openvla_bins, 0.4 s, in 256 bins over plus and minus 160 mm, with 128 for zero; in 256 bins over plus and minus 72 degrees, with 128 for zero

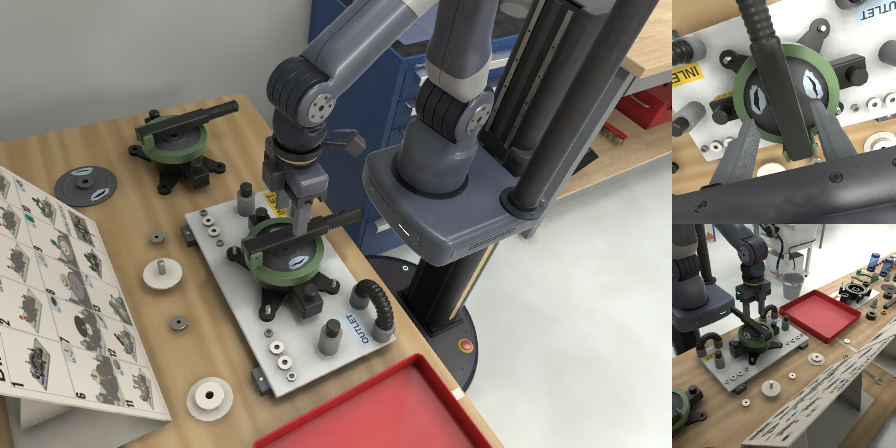R -70 -15 807, -13 67 74, 50 68 -54, 50. Base. Camera 740, 13 -66 -74

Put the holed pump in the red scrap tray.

125 138 139 128 128 128 115 128 128 128
